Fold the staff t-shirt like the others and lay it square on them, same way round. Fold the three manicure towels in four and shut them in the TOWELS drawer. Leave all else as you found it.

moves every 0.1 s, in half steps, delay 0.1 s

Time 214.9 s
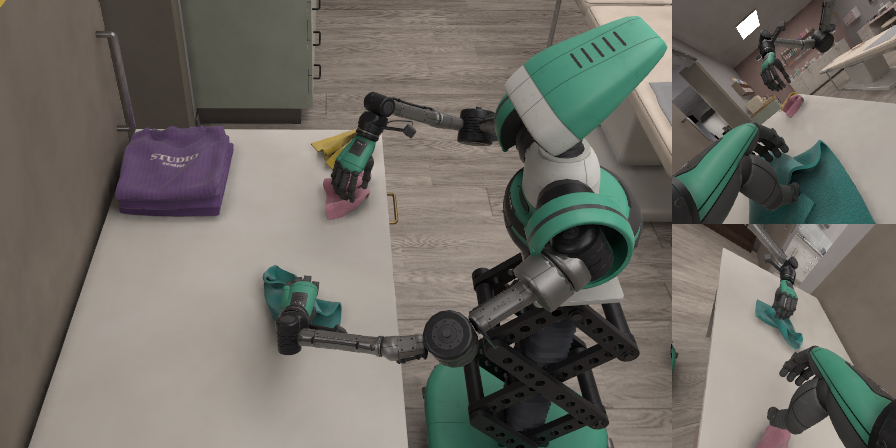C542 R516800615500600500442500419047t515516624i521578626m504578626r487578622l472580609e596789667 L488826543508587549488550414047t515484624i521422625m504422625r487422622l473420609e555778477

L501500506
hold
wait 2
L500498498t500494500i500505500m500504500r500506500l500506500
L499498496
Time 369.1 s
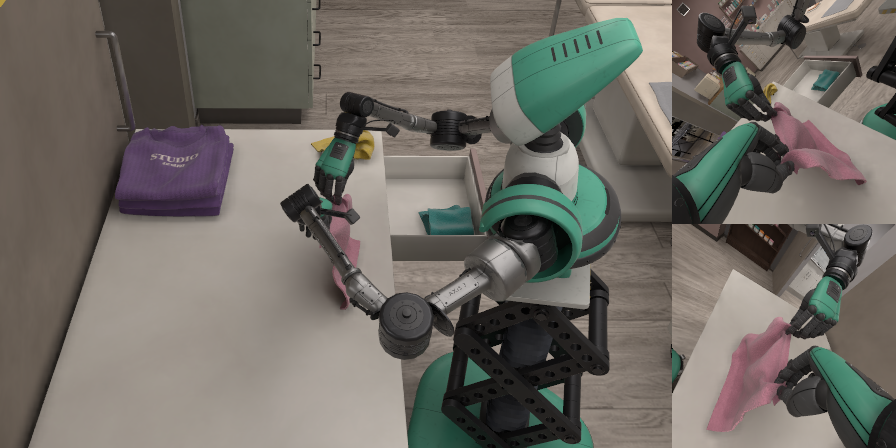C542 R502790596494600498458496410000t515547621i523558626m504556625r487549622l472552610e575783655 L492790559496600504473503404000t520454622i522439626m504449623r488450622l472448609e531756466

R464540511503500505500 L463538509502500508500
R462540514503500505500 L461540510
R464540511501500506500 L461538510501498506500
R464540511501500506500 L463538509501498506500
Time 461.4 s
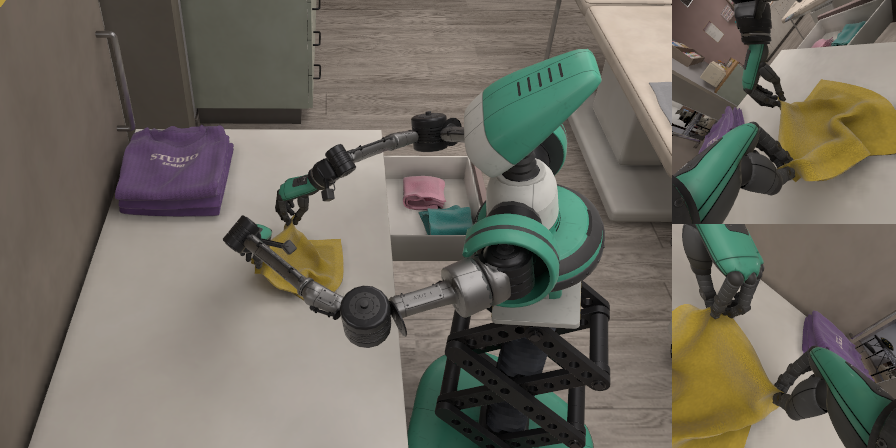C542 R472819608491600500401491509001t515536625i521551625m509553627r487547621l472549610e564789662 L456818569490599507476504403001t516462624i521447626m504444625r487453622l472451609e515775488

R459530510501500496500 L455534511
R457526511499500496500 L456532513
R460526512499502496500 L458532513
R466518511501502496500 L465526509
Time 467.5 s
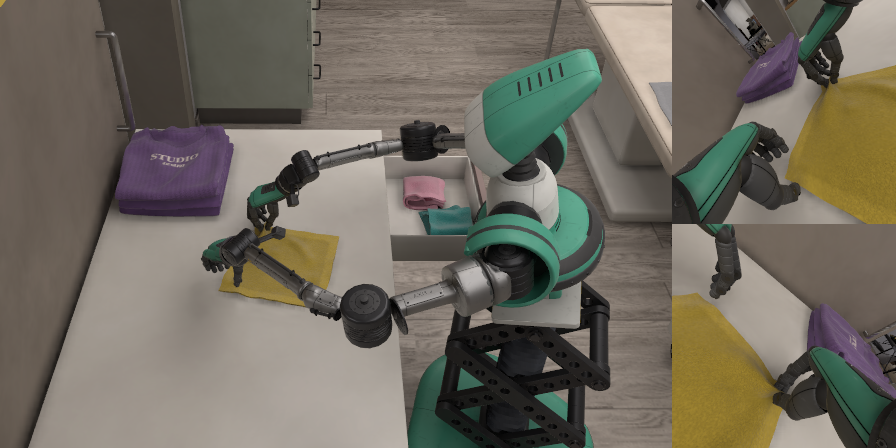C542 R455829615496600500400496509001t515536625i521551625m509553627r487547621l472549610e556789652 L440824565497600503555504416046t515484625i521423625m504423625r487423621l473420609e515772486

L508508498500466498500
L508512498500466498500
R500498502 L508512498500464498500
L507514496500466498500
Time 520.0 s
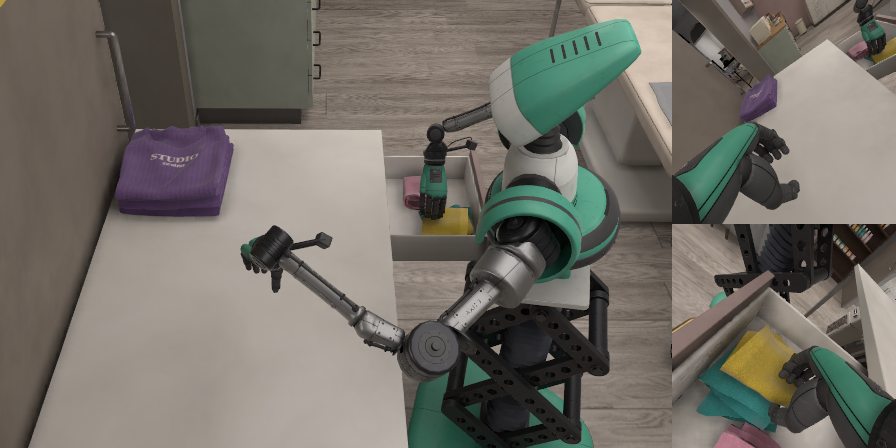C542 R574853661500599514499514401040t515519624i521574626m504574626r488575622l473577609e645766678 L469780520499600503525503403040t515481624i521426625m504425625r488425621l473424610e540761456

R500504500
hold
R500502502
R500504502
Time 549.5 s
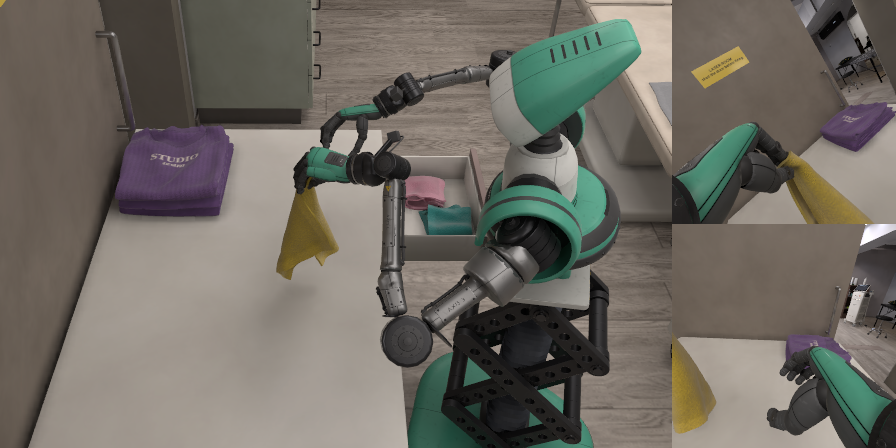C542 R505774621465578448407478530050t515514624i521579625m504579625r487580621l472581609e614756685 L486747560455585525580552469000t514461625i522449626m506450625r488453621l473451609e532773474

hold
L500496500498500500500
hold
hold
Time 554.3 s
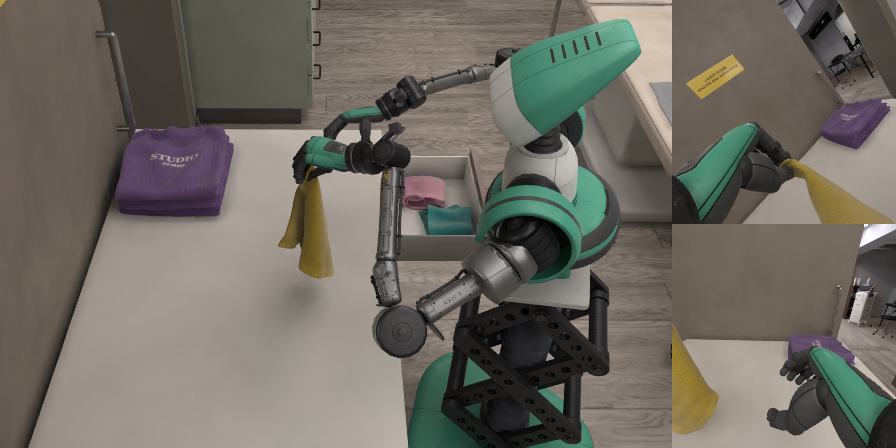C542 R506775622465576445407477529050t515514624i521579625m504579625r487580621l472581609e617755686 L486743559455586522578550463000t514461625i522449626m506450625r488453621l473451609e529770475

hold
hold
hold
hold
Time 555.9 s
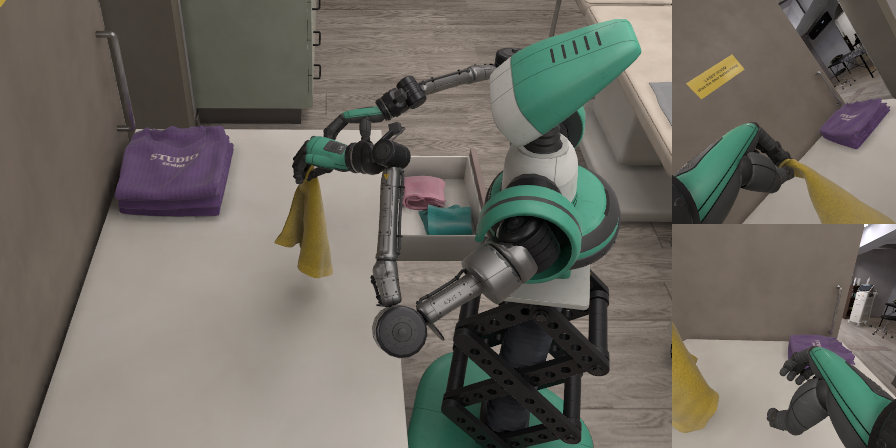C542 R506775622465576445407477529050t515514624i521579625m504579625r487580621l472581609e617755686 L486743559455586522578550463000t514461625i522449626m506450625r488453621l473451609e529770475

hold
hold
hold
hold
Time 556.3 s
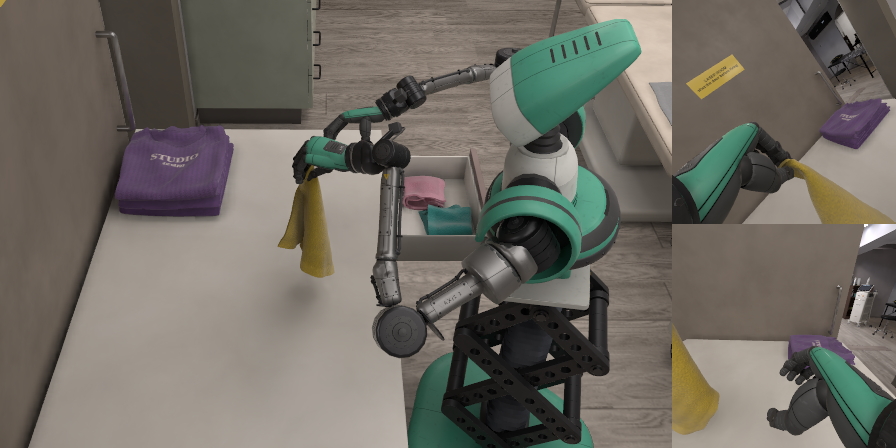C542 R506775622465576445407477529050t515514624i521579625m504579625r487580621l472581609e617755686 L486743559455586522578550463000t514461625i522449626m506450625r488453621l473451609e529770475

hold
hold
hold
hold
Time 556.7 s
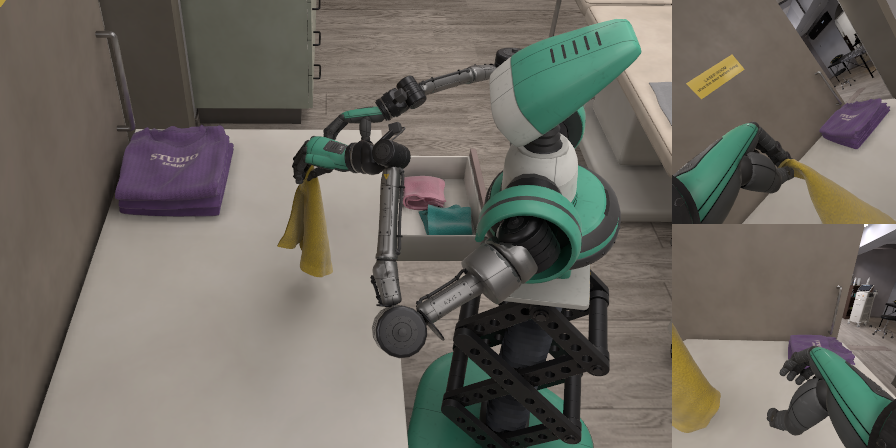C542 R506775622465576445407477529050t515514624i521579625m504579625r487580621l472581609e617755686 L486743559455586522578550463000t514461625i522449626m506450625r488453621l473451609e529770475

hold
hold
hold
hold
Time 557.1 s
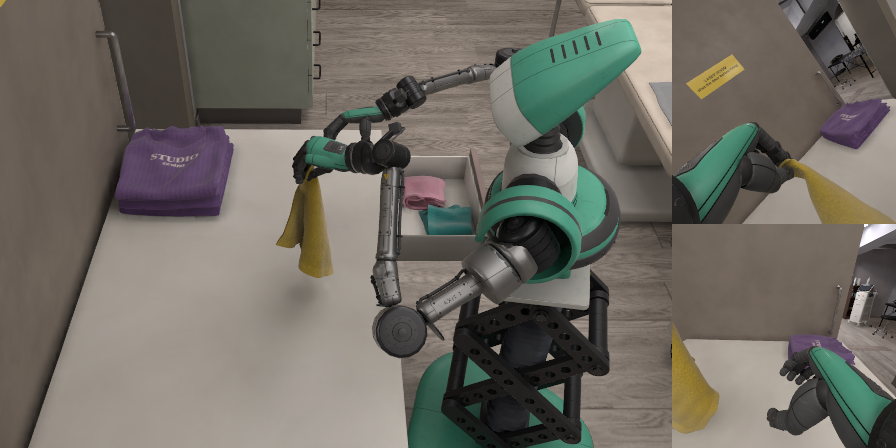C542 R506775622465576445407477529050t515514624i521579625m504579625r487580621l472581609e617755686 L486743559455586522578550463000t514461625i522449626m506450625r488453621l473451609e529770475

hold
hold
hold
hold
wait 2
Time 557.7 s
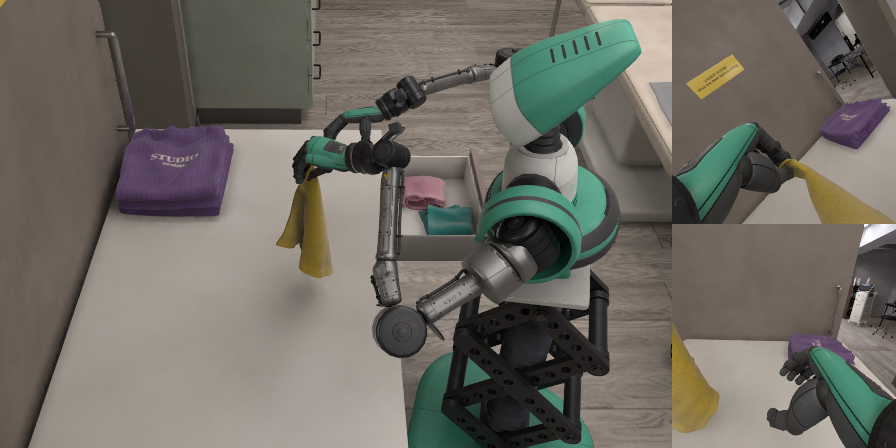C542 R506775622465576445407477529050t515514624i521579625m504579625r487580621l472581609e617755686 L486743559455586522578550463000t514461625i522449626m506450625r488453621l473451609e529770475

hold
hold
hold
hold
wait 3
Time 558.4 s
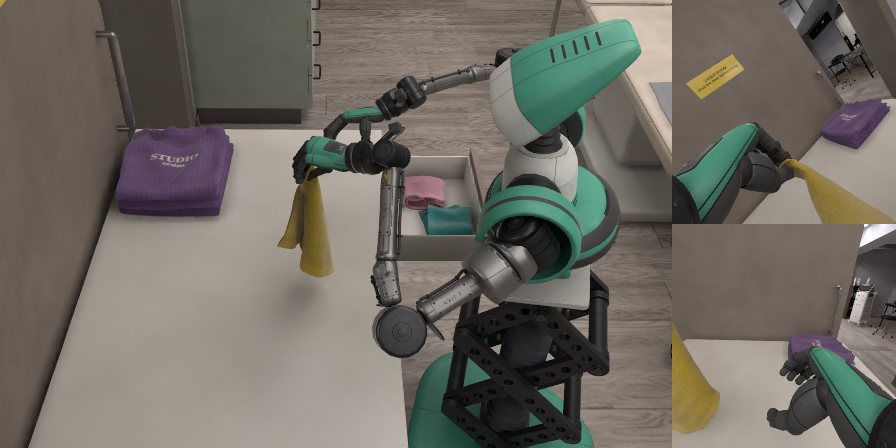C542 R506775622465576445407477529050t515514624i521579625m504579625r487580621l472581609e617755686 L486743559455586522578550463000t514461625i522449626m506450625r488453621l473451609e529770475

hold
hold
hold
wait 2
L500500500500506500500
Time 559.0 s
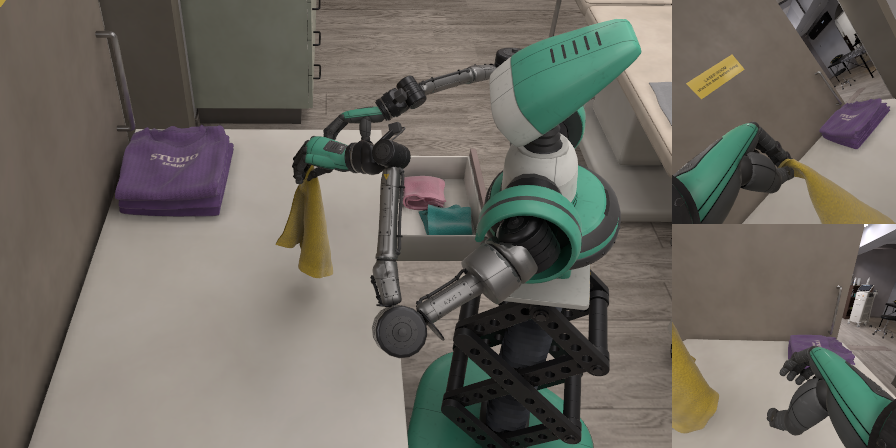C542 R506775622465576445407477529050t515514624i521579625m504579625r487580621l472581609e617755686 L486743559455586522578550463000t514461625i522449626m506450625r488453621l473451609e529770475

L500498498500510500500
L499498496500516500500
L500498498500520500500
L500498498500522500500
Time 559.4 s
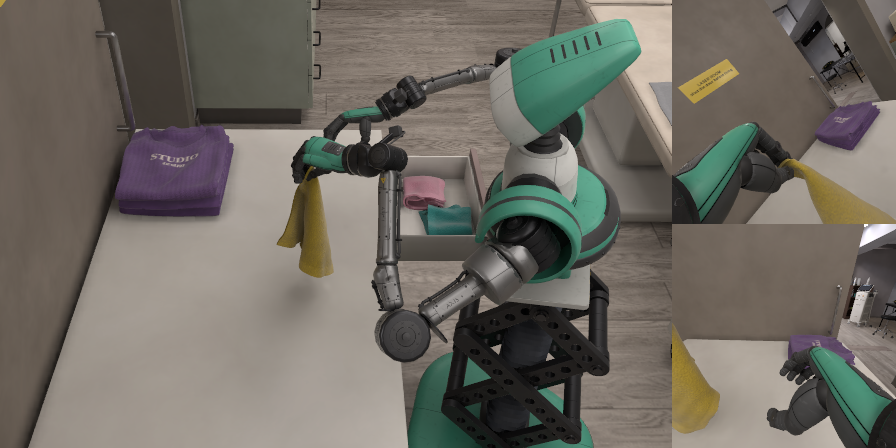C542 R506775622465576445407477529050t515514624i521579625m504579625r487580621l472581609e617755686 L486743559457587525575550456000t514461625i522449626m506450625r488453621l473451609e531770473

L500498498500522500500
L500496498500522500500
L500496498502522500500
L500498498502522501500
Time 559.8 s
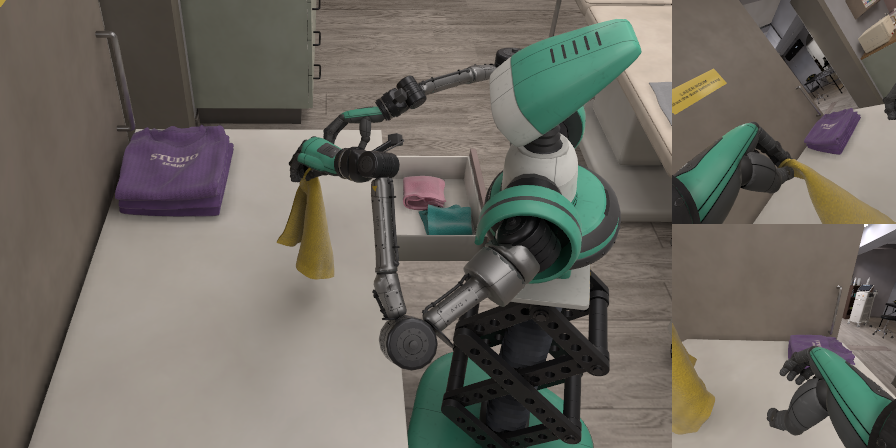C542 R506775622465576445407477529050t515514624i521579625m504579625r487580621l472581609e617755686 L486742559462587532567550445000t514461625i522449626m506450625r488453621l473451609e533771470

L500498498500522502500
L500498498500522500500
L500498498500522500500
L498498499500522500500
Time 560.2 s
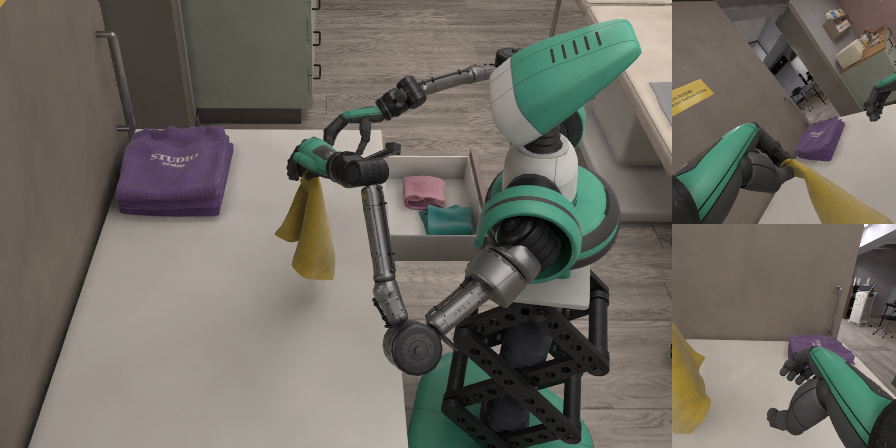C542 R506775622465576445407477529050t515514624i521579625m504579625r487580621l472581609e617755686 L486742559467586538557550435000t514461625i522449626m506450625r488453621l473451609e535773468

L498498500500522500500
L500498500500522500500
L500498498500522500500
L498496499500522500500
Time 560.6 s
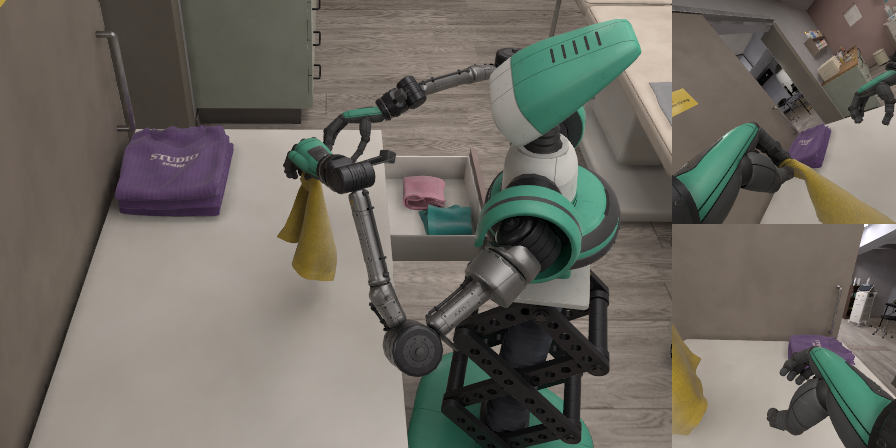C542 R506775622465576445407477529050t515514624i521579625m504579625r487580621l472581609e617755686 L486742559474587543545550426000t514461625i522449626m506450626r488453621l473451609e535773468

L498496499502522500500
L500498498500522500500
L500498500500522500500
L498498500500522500500
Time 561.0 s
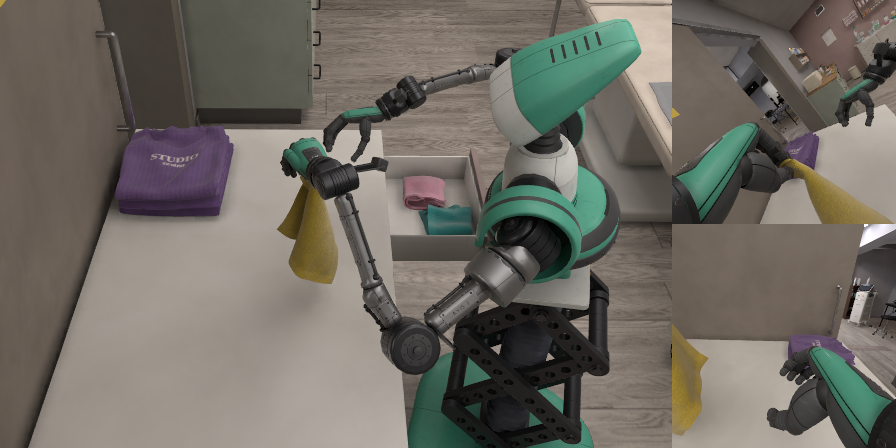C542 R506775622465576445407477529050t515514624i521579625m504579625r487580621l472581609e617755686 L486741559481587546533550420000t514461625i522449626m506450626r488453621l473451609e534774470

L498498499500522500500
L500498498500522500500
L500498500500522500500
L498498500500522500500
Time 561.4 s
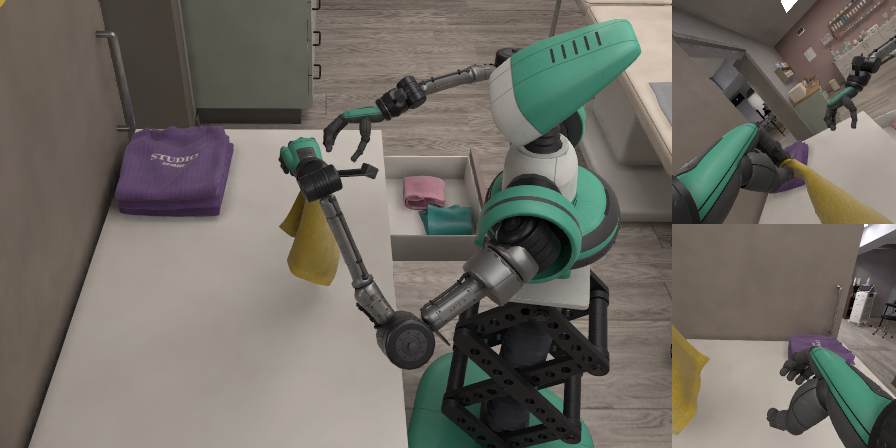C542 R506775622465576445407477529050t515514624i521579625m504579625r487580621l472581609e617755686 L486741559489586549519550416000t514461625i522449626m506450626r488453621l473451609e532773473

L498498500500522500500
L498498499500522500500
L500498500500522500500
L500498500500522500500
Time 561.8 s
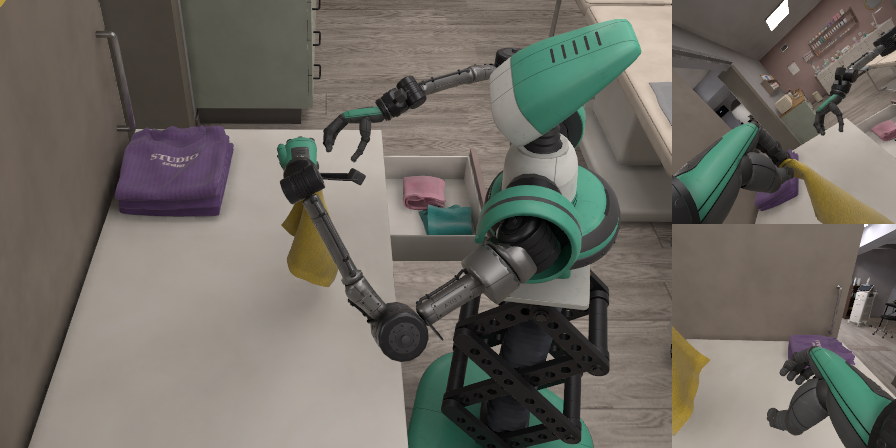C542 R506775622465576445407477529050t515514624i521579625m504579625r487580621l472581609e617755686 L486741559497586550505550414000t514461625i522449626m506450626r488453621l473451609e530772477

L498498500500522500500
L498498500500522500500
L500498500500520500500
L500498500500516500500
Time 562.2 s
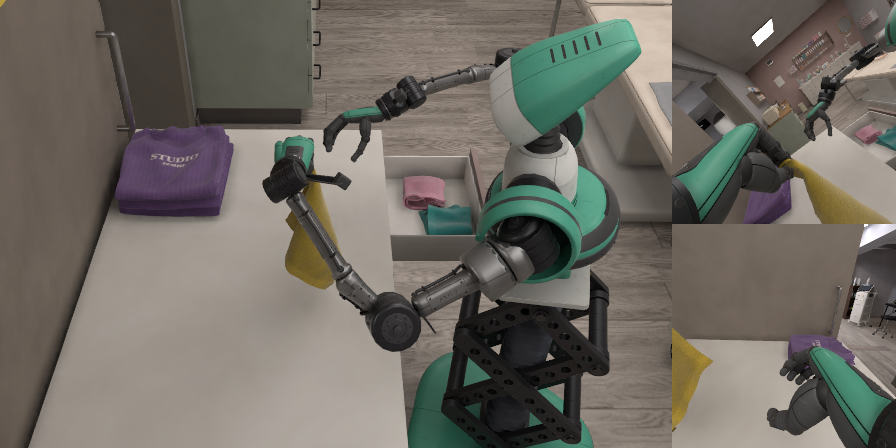C542 R506775622465576445407477529050t515514624i521579625m504579625r487580621l472581609e617755686 L486741559505586550490550414000t514461625i522449626m506450626r488453621l473451609e527770482

L500498500500512500500
L500498500500508500500
hold
hold
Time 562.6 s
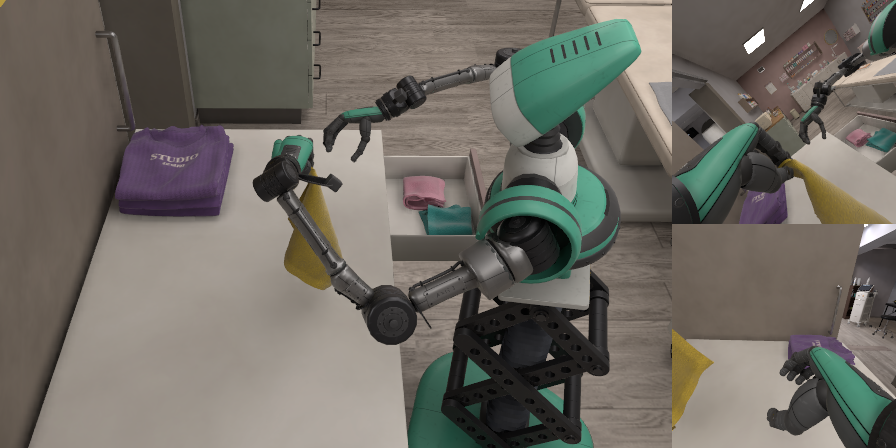C542 R506775622465576445407477529050t515514624i521579625m504579625r487580621l472581609e617755686 L486740559509586549484550415000t514461625i522449626m506450626r488453621l473451609e525769484

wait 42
R497500497498498500500 L502500500500502500500
R494500491496494499500 L502500500500504500500
R491500488495490497500 L504500499500508500500
R488500485493488496500 L506500500500510500500
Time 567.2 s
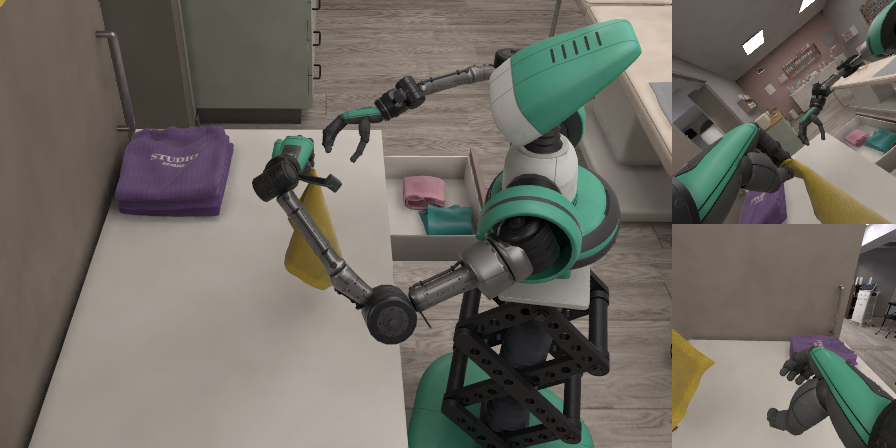C542 R505775621466575444406478527050t515514624i521579625m504579625r487580621l472581609e616756685 L486740559510586549483550415000t514461625i522449626m506450626r488453621l473451609e525769485

R488500485493488496500 L506502500500512500500
R488500485493488496500 L506502500500512500500
R487500483493488496500 L506502500498512500500
R487500483493486496500 L506500500498510500500
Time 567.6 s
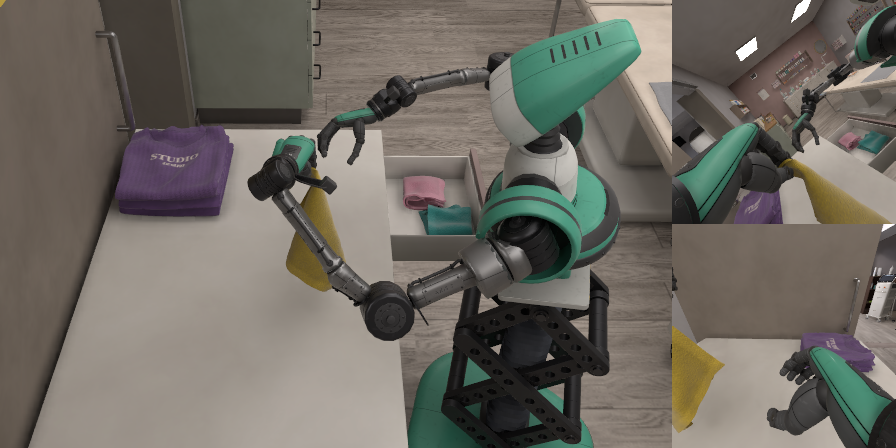C542 R503775617474573437404482520050t515514624i521579625m504579625r487580621l472581609e612758685 L487741559514586548476550417000t514461625i522449626m506450626r488453621l473451609e524768486

R487500483491486496500 L506500500500510500500
R487500483491488496500 L506500500502512500500
R487500483493488496500 L506500500500512500500
R487500483493488496500e473506492 L506500500500510500500
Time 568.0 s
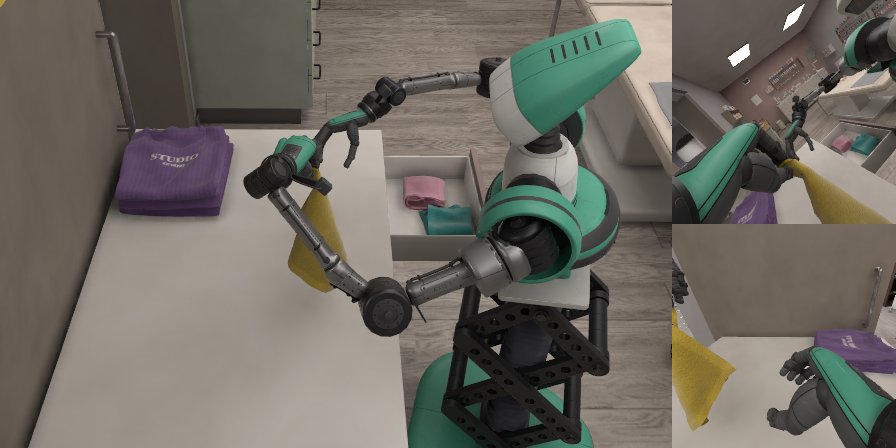C542 R500775613483569430402486511050t515514624i521579625m504579625r487580621l472581609e606761683 L489741559518587547469550419000t514461625i522449626m506450626r488453621l473451609e523767488

R488500485493488496500 L508502498500510500500
R488500485493488496500 L508502500500512500500
R487500483492488494500 L506500500500512500500
R485500483490486494500 L506500500500510500500
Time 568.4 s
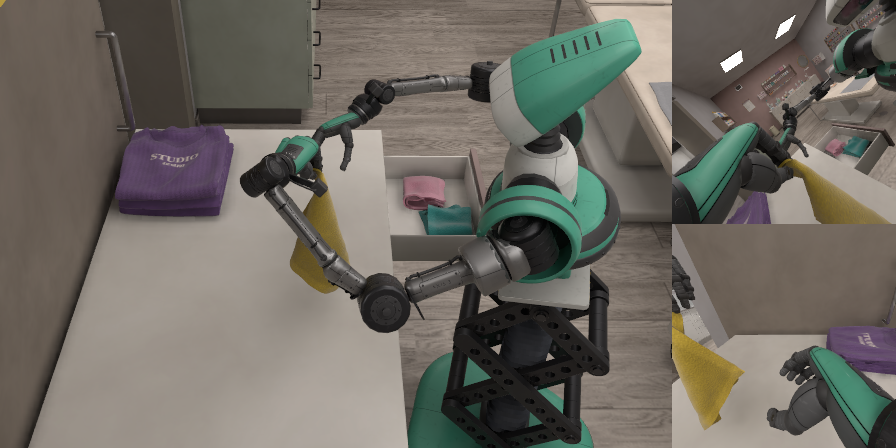C542 R498775609492566425401490502050t515514624i521579625m504579625r487580621l472581609e601763681 L490741559521587545463550422000t514461625i522450626m506450626r488453621l473451609e523766490

R485502483491486496500 L506500500500510500500e496490499
R487502481493488496500 L506502500500512500500e497488497
R489500480493488496500 L506502499500512500500
R487500483493488496500 L506500500500510500500e498488499
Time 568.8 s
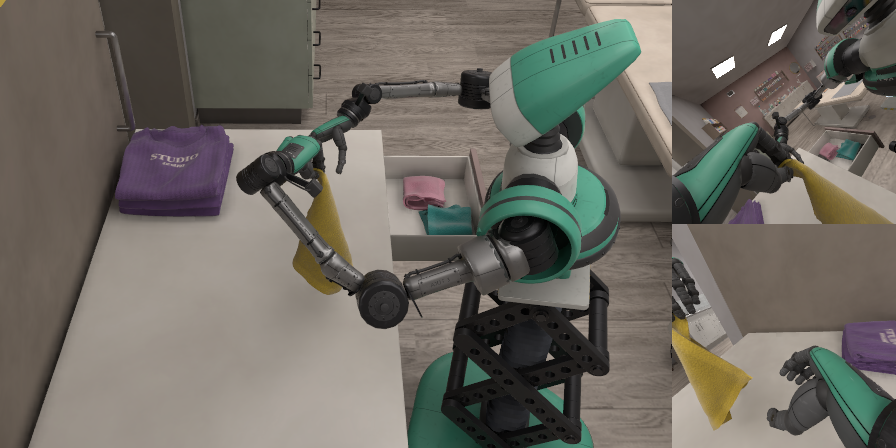C542 R495775606502561421400494493050t515514624i521579625m504579625r487580621l472581609e594767678 L492742559525587543456550425000t513461625i522450626m506449626r488453621l473451609e522765491

R487502483493488496500 L506500500500510500500e497486495
R487500483493488496500 L506500500500510500500e497488497
R487500483493488496500 L506502500500512500500e496490501
R487500481491488496500 L506500500500512500500
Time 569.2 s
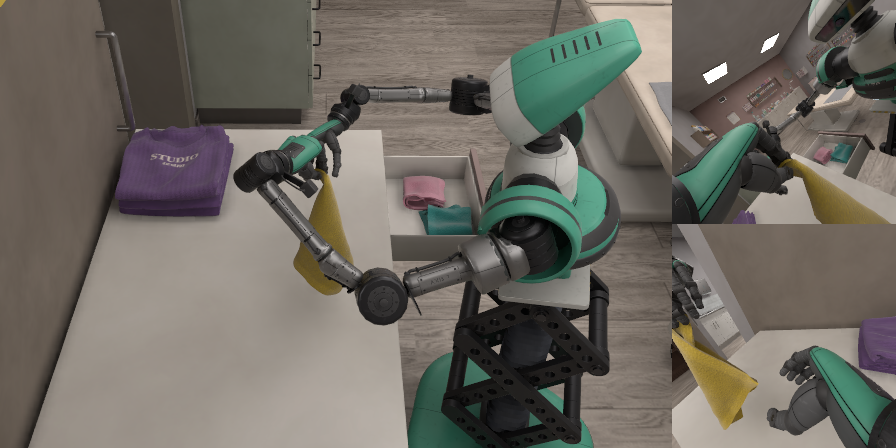C542 R493775602511556418401496484050t515514624i521579625m504579625r487580621l472581609e588769674 L493742559529587541451550429000t513461624i522450626m506449626r488453621l473451609e521762490

R487500481491486496500 L506500500500510500500e496488501
R487500483492486494500 L508500500500510500500e497486497
R487500483493488496500 L508500498500510500500e496486499
R489502480493488496500 L506502500500510500500e497490503
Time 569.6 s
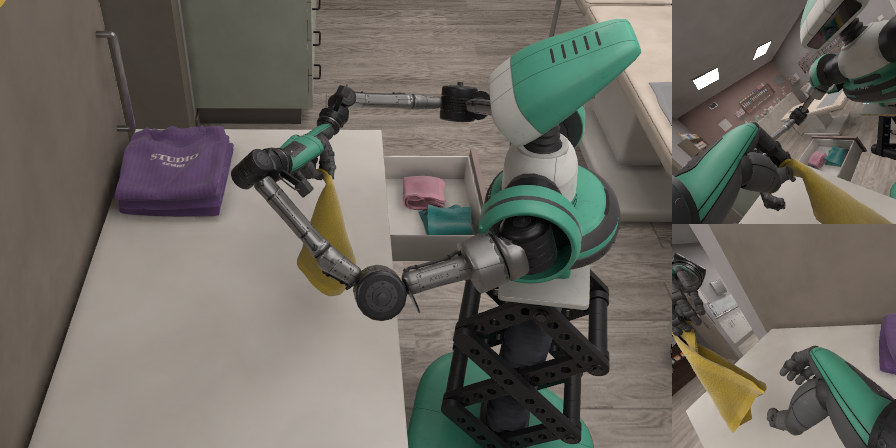C542 R490775598522550416403498474050t515514624i521579625m504579625r487580621l472581609e581772669 L495742559532587539445550433000t513461624i522450626m506449626r488453621l473451609e521760490

R490502484493490496500 L504500501500510500500e497492505
R493500489495494497500 L504500501
L502500500500504500500
R500498498500498500500
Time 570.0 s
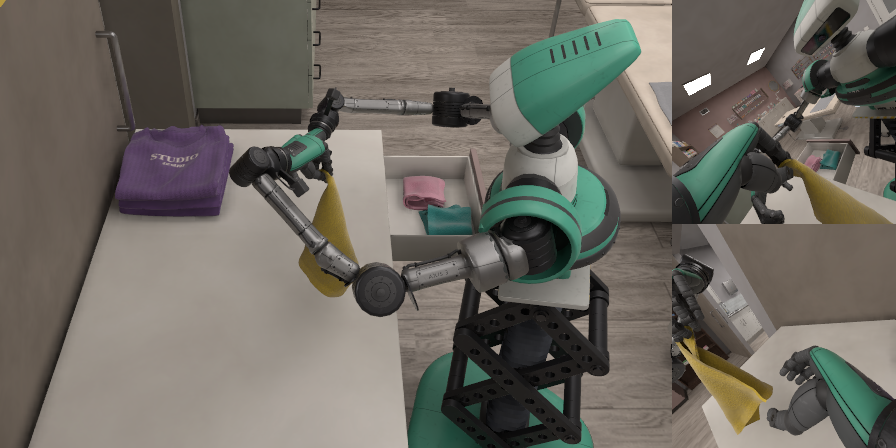C542 R488775595529545416405500467050t515514624i521579625m504579625r487580621l472581609e576773665 L496743559534587536441550437000t513461624i522450626m506449626r488453621l473451609e520758491

L502498500
hold
hold
hold
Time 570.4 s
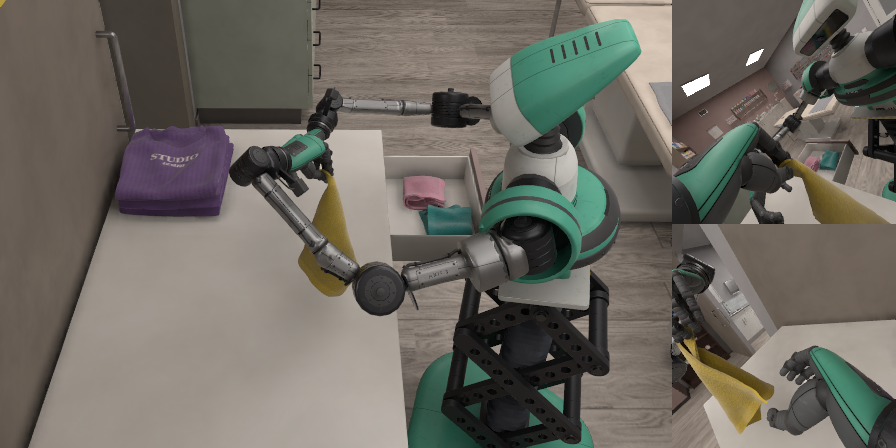C542 R488775594530545416406500466050t515514624i521579625m504579625r487580621l472581609e575773664 L496743559535587536440550437000t513461624i522450626m506449626r488453621l473451609e520758491

R502498500
hold
hold
hold
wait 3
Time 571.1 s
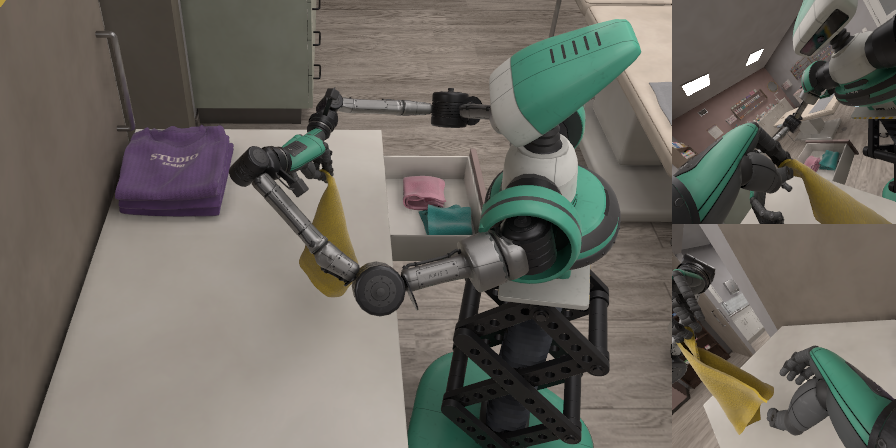C542 R488775594530545416406500467050t515514624i521579625m504579625r487580621l472581609e576773664 L496743559535587536440550437000t513461624i522450626m506449626r488453621l473451609e520758491

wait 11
R500504492
R501508479
R504514466
R504518460
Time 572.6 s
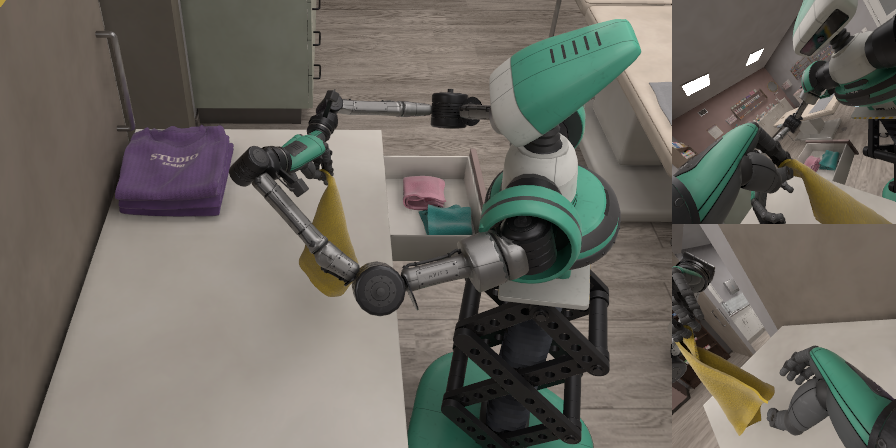C542 R488776592530545416406500466050t515514624i521579625m504579625r487580621l472581609e575773664 L496743559535587536440550437000t513461624i522450626m506449626r488453621l473451609e520758491

R507520455
R507520457
R510520458
R512520458e499504496
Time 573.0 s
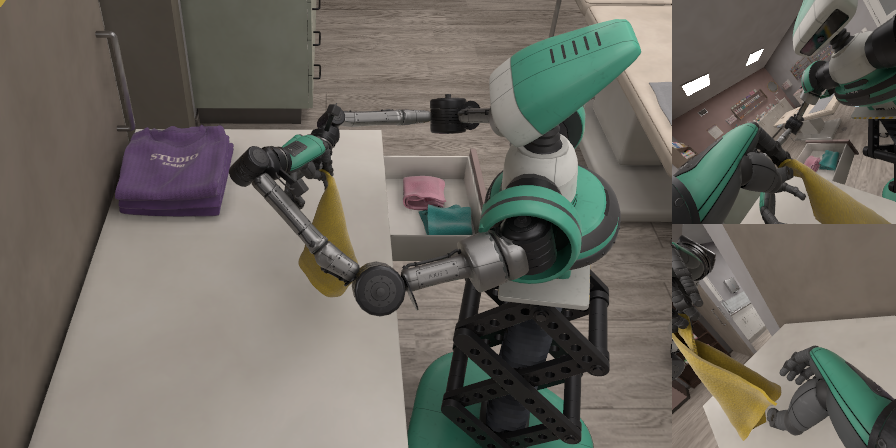C542 R489780583530545416406500466050t515514624i521579625m504579625r487580621l472581609e575776661 L496743559535587536440550437000t513461624i522450626m506449626r488453621l473451609e520758491

R514520457e501504496
R514518459
R512516468
R511512477
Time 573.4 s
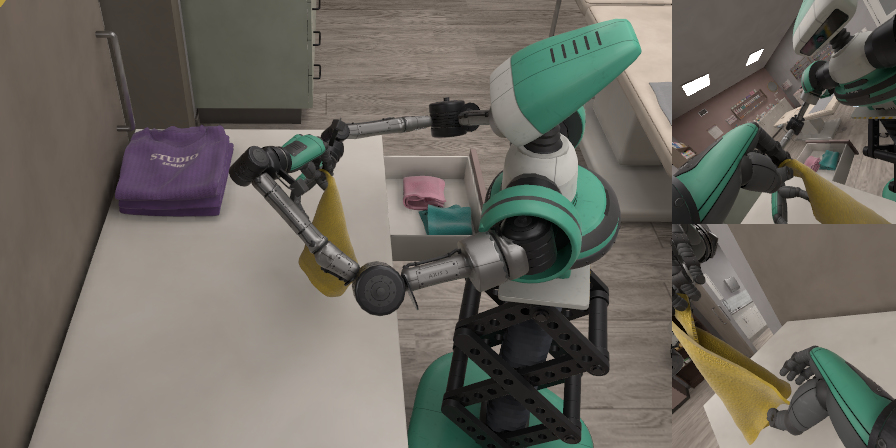C542 R492785575530545416406500467050t515514624i521579625m504579625r487580621l472581609e575778660 L496743559535587536440550437000t513461624i522450626m506449626r488453621l473451609e520758491

R505506488
hold
hold
hold
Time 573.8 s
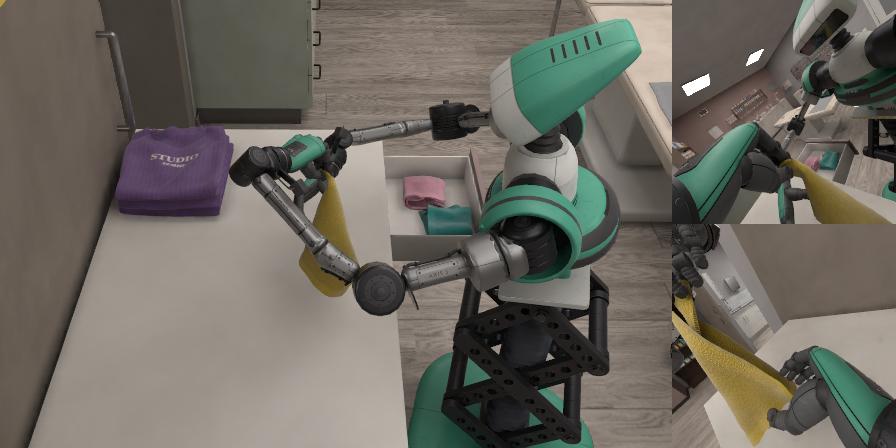C542 R493787571530545416406500467050t515514624i521579625m504579625r487580621l472581609e575779659 L496743559535587536440550437000t513461624i522450626m506449626r488453621l473451609e520758491

Rt500505500i500495500m500495500r500495500l500495500
hold
Rt500505500i500495500m500495500r500495500l500495500
Rt500504500i500495500m500495500r500495500l500495500
Rt500504500i500495500m500495500r500495500l500495500
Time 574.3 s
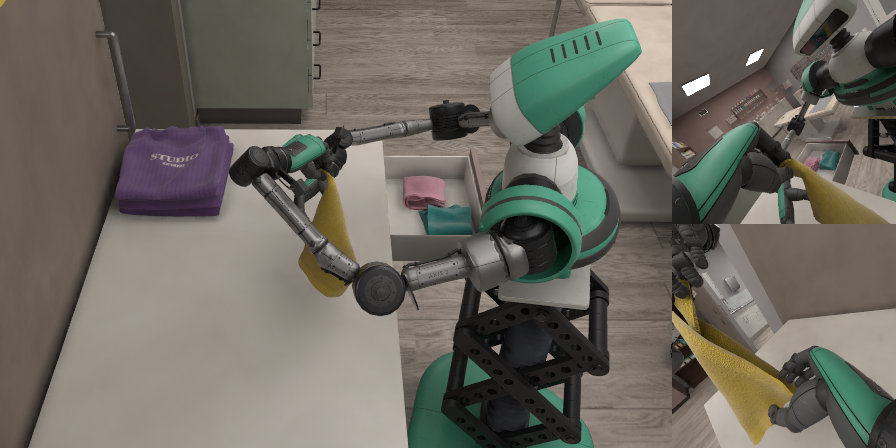C542 R493787571530545416406500467039t515519624i521574625m504574625r487575622l472576609e575779659 L496743559535587536440550437000t513461624i522450626m506449626r488453621l473451609e520758491

Rt500504500i500495500m500495500r500495500l500495500
Rt500504500i500495500m500495500r500495500l500495500
Rt500504500i500495500m500495500r500495500l500495500
Rt500504500i500495500m500495500r500495500l501495500
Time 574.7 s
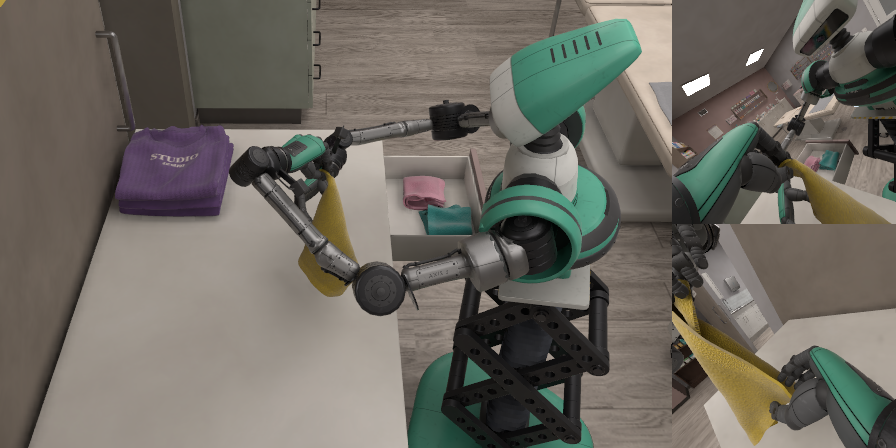C542 R493787571530545416406500467028t515524624i521567625m504567625r487568622l472569609e575779659 L496743559535587536440550437000t513461624i522450626m506449626r488453621l473451609e520758491

Rt500504500i500495500m500495500r500495500l501495500
Rt500505500i500495500m500495500r500495500l500495500
Rt500505500i500495500m500495500r500495500l500495500
Rt500505500i500495500m500495500r500495500l500495500
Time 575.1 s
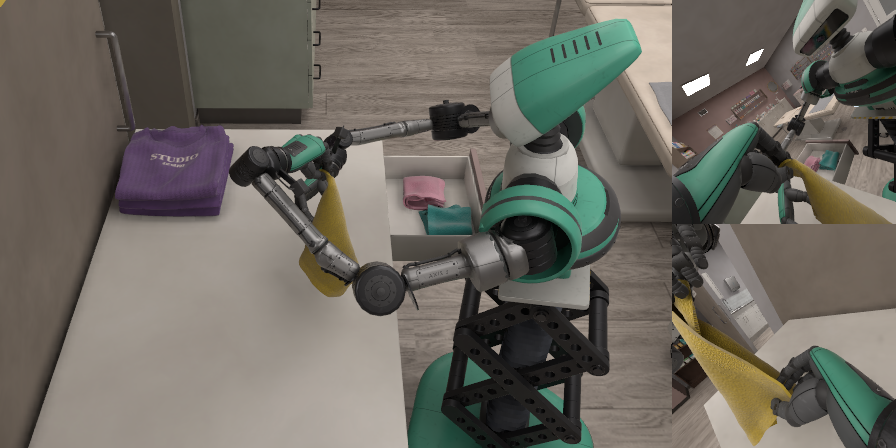C542 R493787571530545416406500467017t515529624i521561625m504561625r487562622l472563609e575779659 L496743559535587536440550437000t513461624i522450626m506449626r488453621l473451609e520758491

Rt500505500i500495500m500495500r500495500l500495500
Rt500505500i500495500m500495500r500495500l500495500
Rt499505500i500495500m500495500r500495500l500495500
Rt499505500i500494500m500495500r500495500l500495500
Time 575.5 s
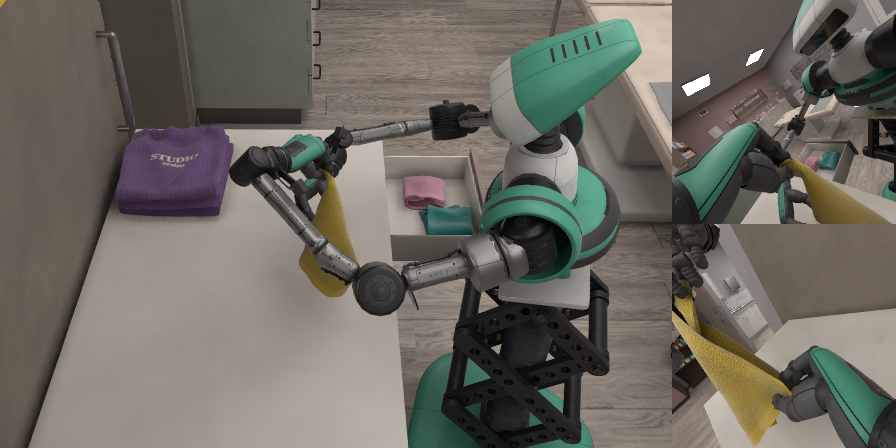C542 R493787571530545416406500467005t516535625i521555626m504555625r487556622l472557609e575779659 L496743559535587536440550437000t513461624i522450626m506449626r488453621l473451609e520758491

Rt500505500i500494500m500495500r500495500l500495500
Rt500506499i500493498m500494499r500494500l500495500
Rt500506499i500495498m500496499r500495500
Rt501520493i499489496m500495497
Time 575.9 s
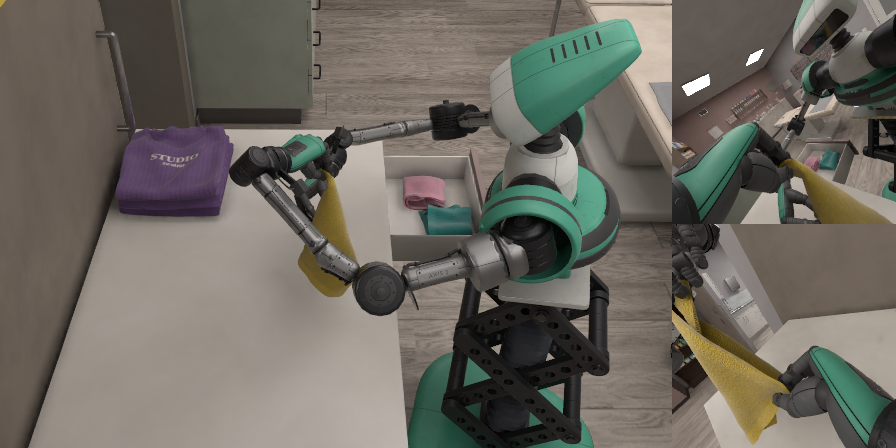C542 R493787571530545416406500467000t515536626i521552626m504551626r487549622l472550609e575779659 L496743559535587536440550437000t513461624i522450626m506449626r488453621l473451609e520758491

Rt503534484i498481492m501491495
Rt505544475i497474487m501488493
hold
hold
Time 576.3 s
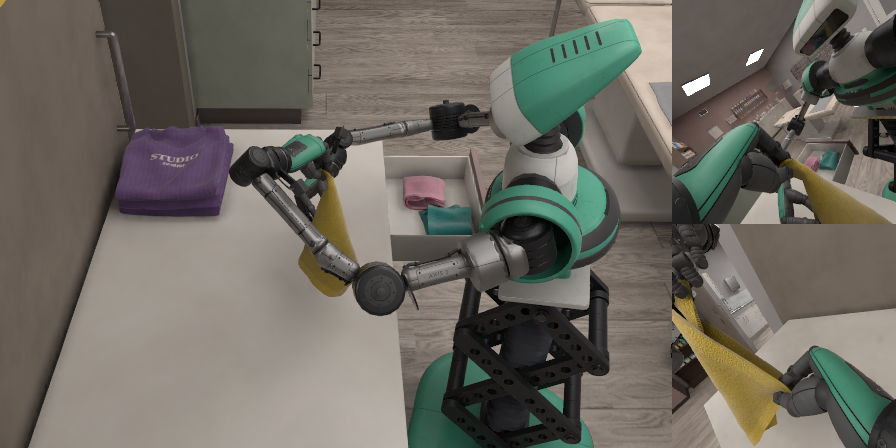C542 R493787571530545416406500467000t516538625i521551626m505550626r487547622l472549609e575779659 L496743559535587536440550437000t513461624i522450626m506449626r488453621l473451609e520758491

hold
Ri497475487
Rm500487493
Rt505543475
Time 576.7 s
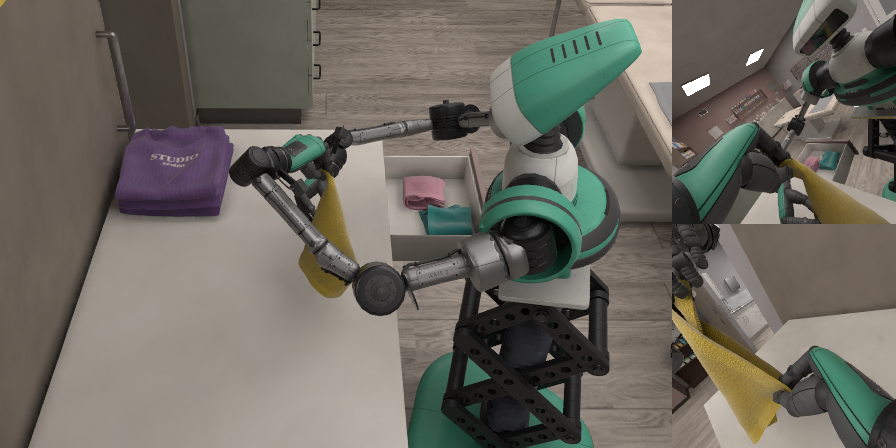C542 R493787571530545416406500467000t516538625i521551626m505550626r487547622l472549609e575779659 L496743559535587536440550437000t513461624i522450626m506449626r488453621l473451609e520758491

hold
hold
hold
hold
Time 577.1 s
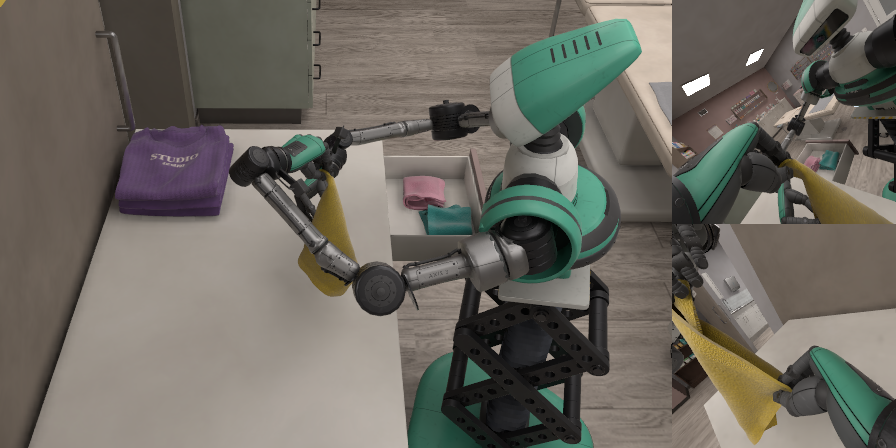C542 R493787571530545416406500467000t516539625i522551626m504549625r487547622l472549609e575779659 L496743559535587536440550437000t513461624i522450626m506449626r488453621l473451609e520758491

hold
hold
hold
R503498503505502503500 L502500500498494500500
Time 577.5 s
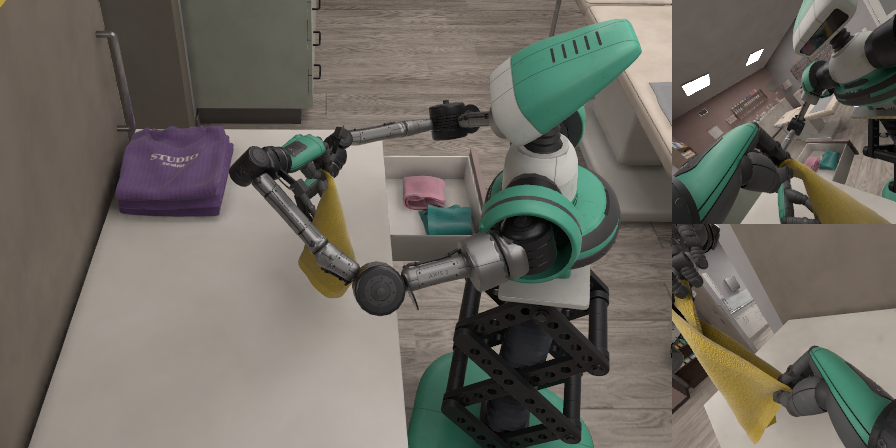C542 R493787571530545416406500467000t516539625i522551626m504549625r487547622l472549609e575779659 L496743559535587536440550437000t513461624i522450626m506449626r488453621l473451609e520758491

R505498505507504504500 L502500500498486500500
R506496509510504506500 L501500498498478500500
R509494510514504505500 L503500497498474500500
R509492512516506506500 L503500497496472501500
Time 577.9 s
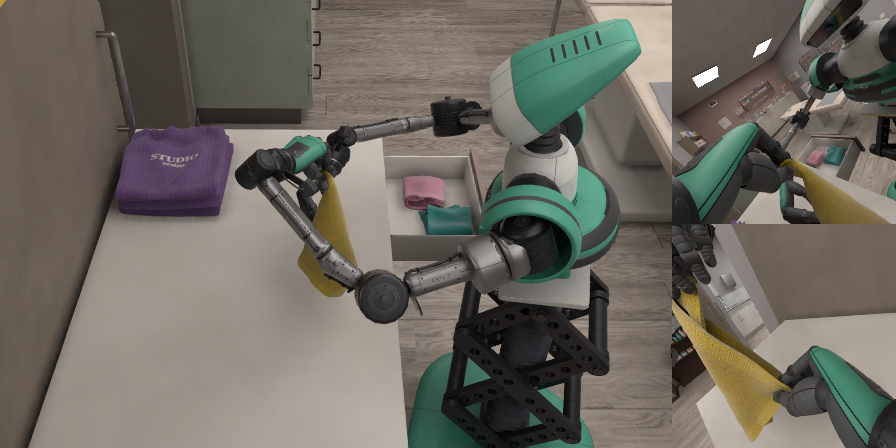C542 R494786573526551418405499469000t516539625i522551626m504549625r487547622l472549609e576777661 L496743559530587538448549430000t513461624i522450626m506449626r488453621l473451609e521760488

R509490512514506507500 L501502498496470501500
R510490514514506507500 L501502496496470501500
R509490512514506507500i496474487 L501504496499470502500
R509488512516506506500 L503504497499470502500
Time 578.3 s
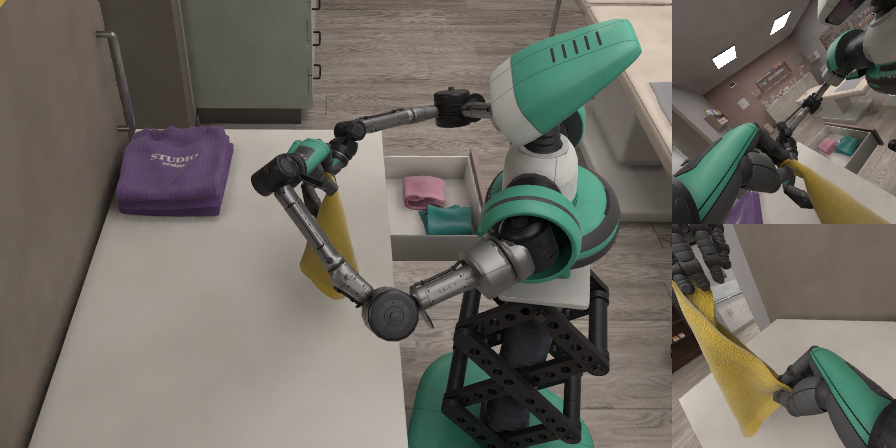C542 R496785576520561423404498473000t516539625i522551626m504549625r487547622l472549609e578773666 L496744558520589542464546419000t513461624i522450626m506449626r488453621l473451609e525762480

R509488512516506506500 L503504497496470501500
R510486514514506507500t505543475 L501504498496472501500
R510488514514506507500 L501506498498472500500
R510486514516506506500 L501506498498470500500
